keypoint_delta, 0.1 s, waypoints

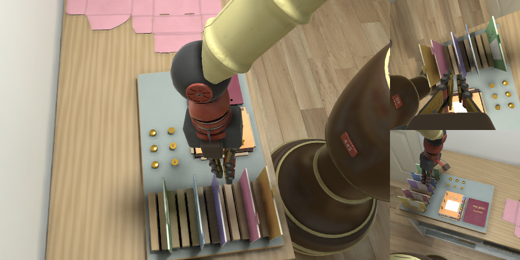R 68 616 198, 20 96 -19, -97 22 9, 8. Base. Camera 1555, 1 91 42, 100 -1 0

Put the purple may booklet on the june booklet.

R512489450475513534465505526 B501500500
